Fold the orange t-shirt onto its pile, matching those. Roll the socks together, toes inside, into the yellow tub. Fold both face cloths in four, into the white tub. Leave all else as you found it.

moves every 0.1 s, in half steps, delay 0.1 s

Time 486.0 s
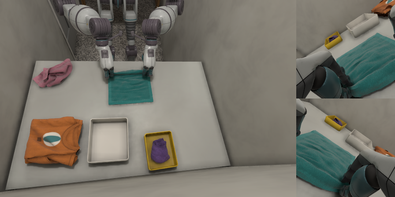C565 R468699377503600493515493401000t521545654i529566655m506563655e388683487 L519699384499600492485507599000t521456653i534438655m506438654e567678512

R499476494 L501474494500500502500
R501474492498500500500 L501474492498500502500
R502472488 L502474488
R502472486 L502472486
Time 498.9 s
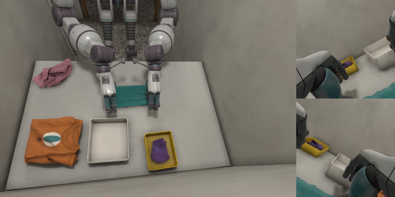C565 R477691325512590458510456411047t521525653i530592655m506592654e395679458 L524691331500590456484544588047t521476653i530408655m506408655e556679485

hold
hold
hold
R500504502 L500504502
R500508502 L499508504
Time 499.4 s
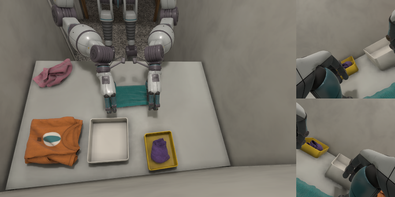C565 R477691325512590457510456411047t521525653i530592655m506592654e395679458 L524691331500589455484544588047t521476653i530408655m506408655e556679485

R499514504 L501514506
R499514506 L501516506
R499518508 L501520508
R499518506 L501518508
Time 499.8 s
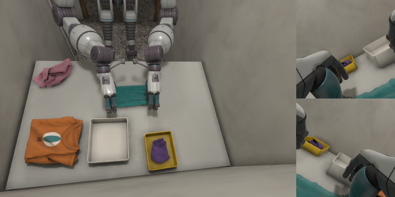C565 R477694326512590457510456411047t521525653i530592655m506592654e395679460 L524694333500589455484544588047t521476653i530408655m506408655e556680487

R499516506 L501516508
R499510504 L499512504
L500506502
hold
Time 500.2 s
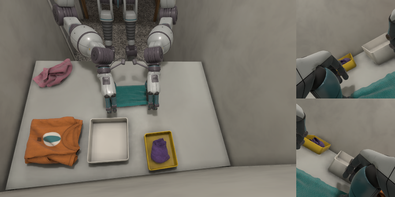C565 R477696327512590457510456411046t522525653i530592655m506592654e395680461 L524697334500589455484544588047t521475653i530408655m506408655e555680489

R500502500
Rt500498501
hold
R499500504 L499500504
R499502508 L499502508t500501501
R499502510t499497500 L499502510
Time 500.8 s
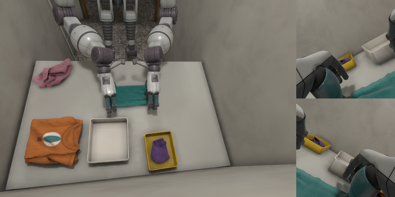C565 R477696327512590457510456411046t522526654i530592655m506592654e395680462 L524697334500590455484544588047t521475653i530408655m506408655e555680489

R499500510 L498500512
R499502510t499496500 L498500512
R498502512 L499500510t500502500
R498502512 L499500510
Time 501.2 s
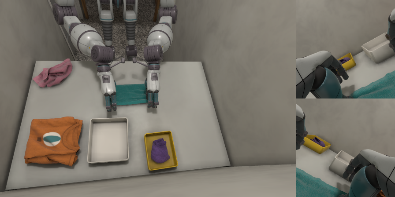C565 R477696329512590457510456411046t521525653i530592655m506592654e394680463 L524697337500590455484544588047t521475654i530408655m506408655e555681491

R499502510t500496500 L499500510
R499502510 L499502510
R499502510 L499500508
L499500506
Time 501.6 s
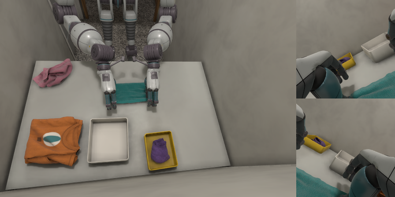C565 R476696332512590457510456411047t521524653i530592655m506592654e394681465 L524697339500590455484544588047t521475654i530408655m506408655e555681493

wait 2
Rt500496500
R500500500
R500494500 L500494500t500502499
R500488500 L500488500
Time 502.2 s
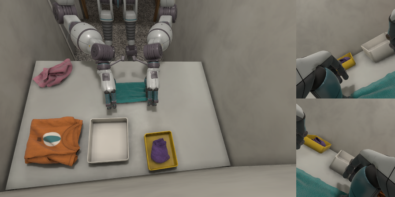C565 R476696332512590457510456411048t521524653i530592655m506592654e394681466 L524697339500590455484544588047t521476654i530408655m506408655e555681494

R500484498 L500484498
R501484496t500500501 L501484496t500499500
R501488490t500502500 L501488490
R502494484t500503500 L502494484
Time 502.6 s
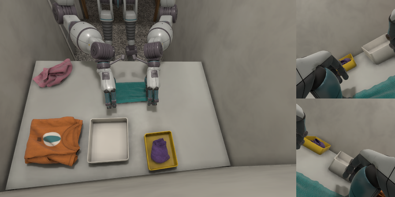C565 R476694332512590457510456411051t521521653i530592655m506592654e393681465 L524694339500589455484544588049t521477653i530408655m506408655e556681493

R504500472e502494474 L504500472
R505504466 L505504466
R505504468t500501500 L504504470
R503506480 L503506480e505494481
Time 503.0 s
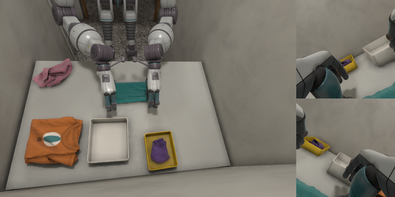C565 R477693328512590457510456411048t521523653i530592655m506592654e394680461 L524693335500589455484544588048t521476653i530408655m506408655e555680489

R501510492 L501508490
R500514498 L501514496
R500516500 L500516500
R498514498 L500516500
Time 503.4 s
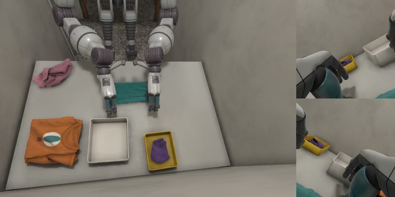C565 R477695324512590458510456411048t521524653i530592655m506592654e396679459 L525695331500590456484544588047t521476653i530408655m506408655e556679486

R500510500
hold
hold
R500500500
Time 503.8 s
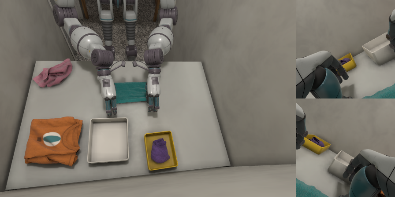C565 R477697324512590457510456411048t521524653i530592655m506592654e396680460 L525697331500589455484544588047t521476653i530408655m506408655e555680487

hold
R500500502 L499502504
R499500506 L499502506
R499500510 L499500510
R497500510 L499498510
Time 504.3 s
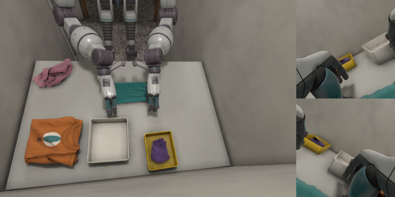C565 R477697325512590457510456411048t521524653i530592655m506592654e396680460 L525697332500590455484544588047t521476653i530408655m506408655e555680487

R499500510 L499500508
R499500508 L499500508
R499500508 L499500508
R499500508 L499500508
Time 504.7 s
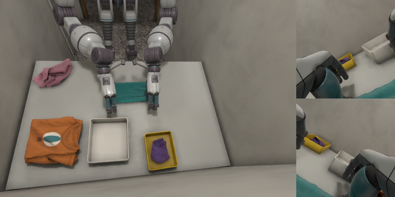C565 R477697327512590457510456411047t521524653i530592655m506592654e395680462 L524697334500589455484544588047t521476653i530408655m506408655e555680489

R499500508 L499500508
R499500508 L499500508
hold
R500502502
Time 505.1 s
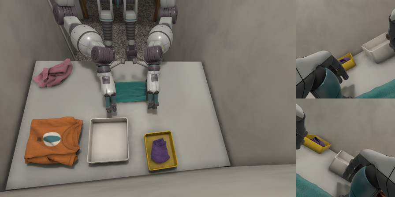C565 R477697328512590457510456411047t521524653i530592655m506592654e395680463 L524697336500589455484544588047t521476653i530408655m506408655e555680490

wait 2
L500498500
L500492500
L500490500
L500490500
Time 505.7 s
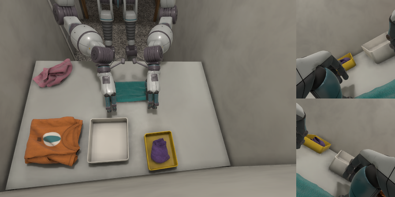C565 R477697329512590457510456411047t521524653i530592655m506592654e395680463 L524697336500589455484544588047t521476653i530408655m506408655e555680490

L500490498
L501490496
L501494492
L502500488
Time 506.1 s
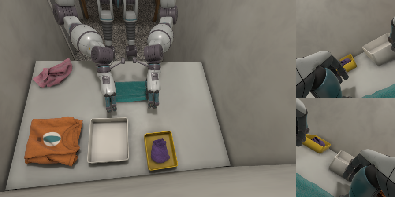C565 R477697329512590457510456411047t521524653i530592655m506592654e395680463 L524694335500589455484544588047t521476653i530408655m506408655e556680490

L502504486
L501506490
L501512494
L500518500
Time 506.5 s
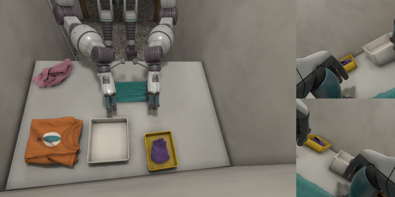C565 R477697328512590457510456411047t521524653i530592655m506592654e395680463 L525695333500590455484544588047t521476653i530408655m506408655e555680488

L500514502
R500502502 L499508504
R500500502 L499500506
R499500504 L499500510
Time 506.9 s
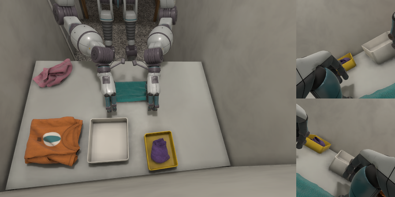C565 R477697329512590457510456411047t521524653i530592655m506592654e395680463 L525697333500590455484544588047t521476653i530408655m506408655e555680488

R499500504 L498498512
R499500504 L498500512
R499500504 L499502510
L499502508
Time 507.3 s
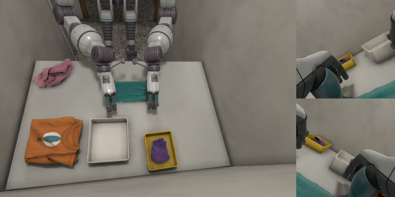C565 R477697329512590457510456411047t521524653i530592655m506592654e394681464 L524697335500589455484544588047t521476653i530408655m506408655e555681490

L499502506
R500500500
hold
hold
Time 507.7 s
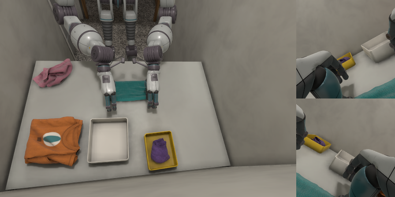C565 R476697330512590457510456411047t521524653i530592655m506592654e394681464 L524698336500589455484544588047t521476653i530408655m506408655e555681492

R500490500 L502488500
R500480500 L504478503
R500472500 L504470503
R500474500 L502474502e515494492
R498474500 L502472500e516494490
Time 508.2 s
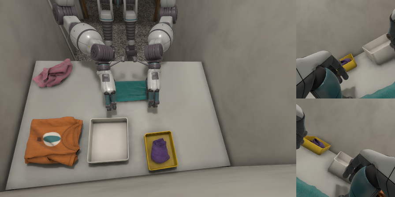C565 R477694330512590457510456411047t521524653i530592655m506592654e394680464 L525694337500589455484544588047t521476653i530408655m506408655e556680491

R498474500 L502474500
L502484502
R500496500
hold
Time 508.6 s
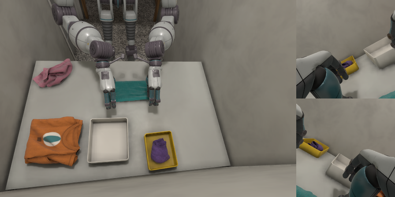C565 R476689330512590457510456411047t521524653i530592655m506592654e394680462 L525689337500589455484544588047t521476653i530408655m506408655e558680490

hold
hold
Le475508502
Le450516509
Le434520510
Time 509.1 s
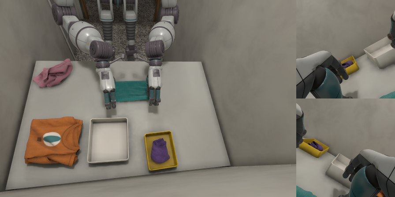C565 R476689330512590457510456411047t521524653i530592655m506592654e394680462 L525689337500589455484544588047t521476653i530408655m506408655e556680490

R500498500 L498500500e432516508
Le445512506
hold
hold
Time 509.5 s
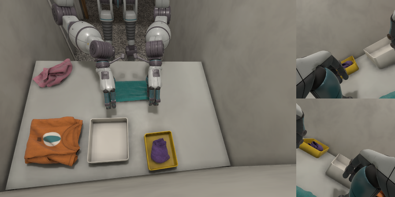C565 R476689330512590457510456411047t521524653i530592655m506592654e394680462 L525689337500590456484544588047t521476653i530408655m506408655e544683492

hold
hold
hold
hold
Re515504508
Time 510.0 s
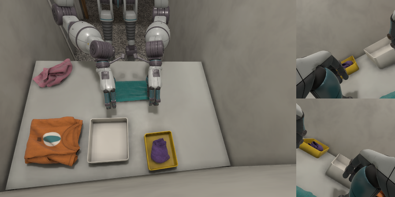C565 R476689330512590457510456411047t521524653i530592655m506592654e394680462 L525689337500589455484544588047t521476653i530408655m506408655e543684492

Re539514524
R502500500e557518535
Re565518538
R500498500500500500500e569514537
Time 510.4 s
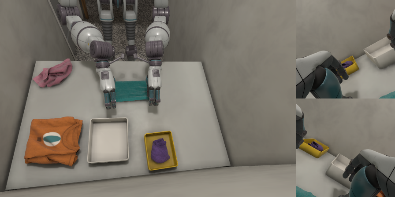C565 R476689330513590458510456411047t521524653i530592655m506592654e400682466 L525689337500590455484544588047t521476653i530408655m506408655e543684492

R500500500e569514537
Re566510532
R500500500
hold
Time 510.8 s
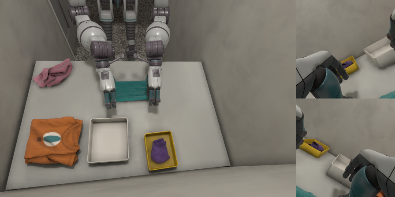C565 R476689330513590458511457411047t521524653i530592655m506592654e414685473 L525689337500590455484544588047t521476653i530408655m506408655e543684492

hold
hold
hold
R501494504502496502500 L507496507502500500500
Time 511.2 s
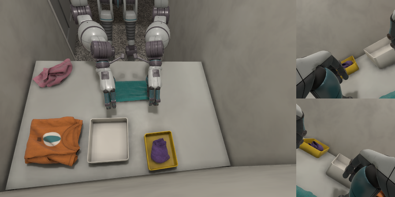C565 R476689330513590458510456411047t521524653i530592655m506592654e415685474 L525689337500589455484544588047t521476653i530408655m506408655e543684492

R499490508505492505500e463494476 L514492516504502499500e536494503
R497484510509490507500e445490461 L518488525507502497500e547492507
R496484512511488510500e436484452 L522488528507502497500
R496482514514484512500e428478441 L525486534509502497500
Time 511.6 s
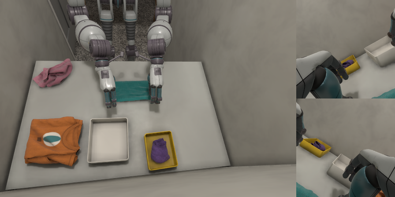C565 R476687331512591461516460410047t521524653i530592655m506592654e409684470 L527688340501591458485542589047t521476653i530408655m506408655e549683493

R494482515516482513500e432476439 L532486539511504496500
R494484515518478513500 L535490548511504496500
R496490514518476513500 L541494551511504496500
R494492511516472513500 L543496553507504497500
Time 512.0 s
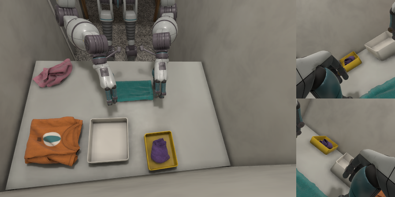C565 R475684335507596472530471409047t521524653i530592655m506592654e396680459 L533685348503593463488537592047t521476653i530408655m506408655e557681497

R494496511513470510500 L543500553502504498500
R494500511511470510500 L539506552500506500500
R495500509509472507500 L535506548
R495498503509476505500 L530506541502504500500
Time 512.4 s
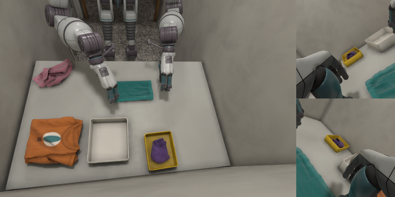C565 R474684337504598480547481414047t521524653i530592655m506592654e387674450 L541685358503594466491535593047t521476653i530408655m506408655e567678508

R495500503507480505500 L525508532
R496500501505484505500 L522508526500502500500
R498500502506486503500 L517510523500502500500
hold
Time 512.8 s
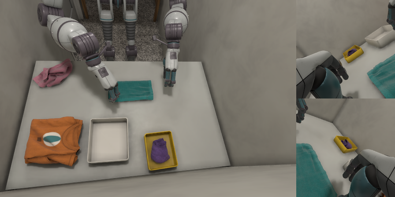C565 R473684339501599486563488423047t521524653i530592655m506592654e382670445 L547687367502594466494534594047t521476653i530408655m506408655e573675516

L503500505
hold
hold
R500500498500504500500t500502500i500498500m500499500 L495500491502500500500t500499501i500502500m500502500
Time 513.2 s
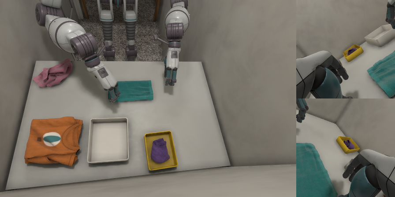C565 R473684339502599488565490425047t521524653i530592655m506592654e381669443 L548687368502594466494534594047t521476653i530408655m506408655e574674518

R500500498502508500500t500505500i500494500m500496500 L489500482506498501500t500496501i500505500m500506500
R502502498504514499500m500496500 L484500475508498501500i500505500
R503502496504516499500t500504500i500494500m500496500 L480500471508498501500t500495500i500505500m500506500
R503504496504518499500t500504500i500496500m500496500 L475500468510498501500t500494500i500505500m500504500
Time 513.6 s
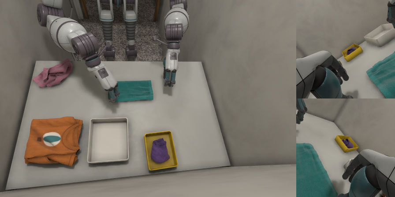C565 R473684339501599489561490421039t522528653i530587655m506589654e383670443 L546687366502595469493531595040t522473654i530413655m506413655e573675513

R503504496504520499500t500504500m500496500 L471498463510498501500t500496499i500502499m500501499
R503508496504524499500t500501500i500498500m500500501 L468498459512496500500t500490498i500506499m500503499
R501512496506526499500t500504499i500496499m500499500 L462498456514496500500t500499500i500501500m500501500
R503514496506528499500t500501500i500500499 L459498453516496500500t500497499i500502500m500502500
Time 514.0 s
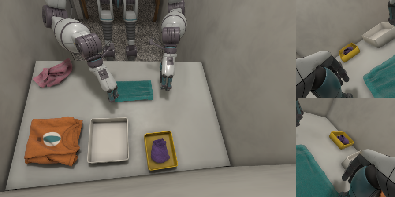C565 R474685338501600492549493413032t522532653i530583655m506585654e389672445 L541688359502597476491524597028t522466653i530418654m506417654e568677501

R502514498506530499500t500501500i500500499 L456500455518496503500t500503501i500498501m500499501
R504516501506530499500t500504500i500498500m500498500 L454504455520496503500
R502518500506528501500t500507498i500496499m500498499 L454510457519496505500
R502520500506526501500i500497500 L461516464519496505500
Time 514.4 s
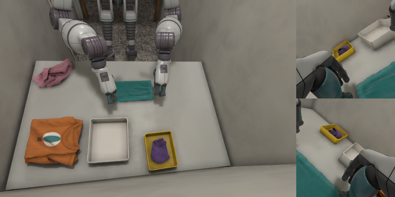C565 R474688338502600497530497405028t522534653i530581654m506584654e397675447 L532688350501599488488512599029t522466653i530417655m506417655e560678484

R500522500504522501500t499496501i500504501m500500501 L473522476517496505500
R500524502502514500500m500500501 L488524488
R500526502 L497528495
R502526502i500501500 L500528500
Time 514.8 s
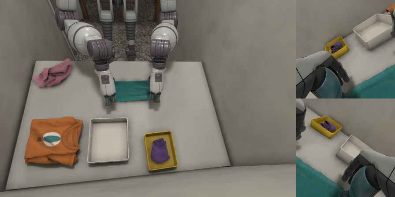C565 R474692338502600500516500401025t521536653i530581654m506583654e402677449 L526692345498600500486500599030t522467653i530417655m506417655e554677474

R500526500 L500524500
L500516500
R500506500
R500500500
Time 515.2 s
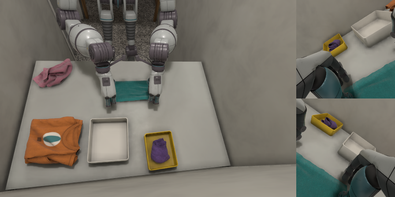C565 R474697338501600500515500401029t521533654i530583654m506583655e402678451 L526697345498600499486500599030t522467653i530417655m506417655e554678475

hold
L500502502
R500504500 L500504502
R500508500 L499508504
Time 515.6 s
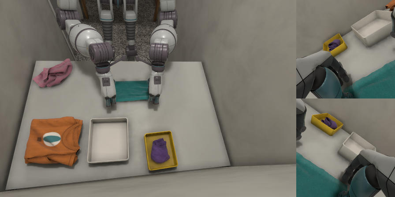C565 R474697338501600500515500401029t521533654i530583654m506583655e402678451 L526697345498600499485500599030t522467653i530417655m506417655e554678475

R500510500 L501510506
R500508500 L501510506
hold
hold
